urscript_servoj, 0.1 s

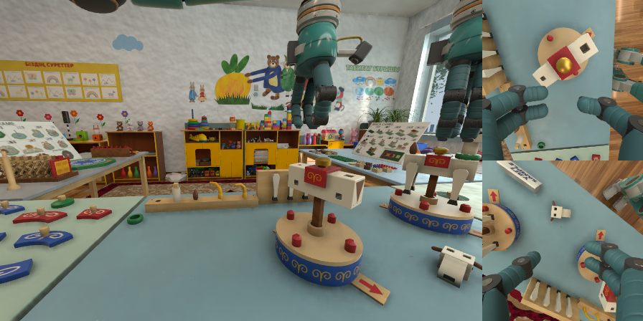R joints 103 80 -62 101 101 -98 -93, 499 -290 243, 0 0 -100, -76 65 0, 55, tips 0 -36 146, 12 35 147, -12 35 147. L joints 120 26 -68 74 -84 99 -103, 500 -71 243, 0 0 -100, -100 -4 0, 31, tips 0 25 130, 12 -24 131, -12 -24 130. Torso joints 413. Base. Head 6 12. Camera 192 11 250, 97 11 -21, 11 -99 0
servoj([1.7921, 1.4039, -1.0882, 1.7683, 1.7693, -1.7176, -1.6210]) # right
rq_move(144) # right
set_thumb([0.000, -0.036, 0.146]) # right
set_index([0.012, 0.035, 0.147]) # right
set_middle([-0.012, 0.035, 0.147]) # right
servoj([2.0987, 0.4560, -1.1945, 1.2921, -1.4582, 1.7217, -1.7947]) # left
rq_move(191) # left
set_thumb([0.000, 0.025, 0.130]) # left
set_index([0.012, -0.024, 0.131]) # left
set_middle([-0.012, -0.024, 0.130]) # left
set_torso([0.413])
set_base([0.000, 0.000, 0.0000])
set_head([0.1107, 0.2092])

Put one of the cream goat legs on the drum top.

servoj([1.7924, 1.4054, -1.0873, 1.7718, 1.7702, -1.7172, -1.6188]) # right
servoj([2.0989, 0.4576, -1.1941, 1.2961, -1.4578, 1.7222, -1.7921]) # left
rq_move(192) # left
set_middle([-0.012, -0.023, 0.131]) # left
set_base([-0.001, -0.030, 0.0421])
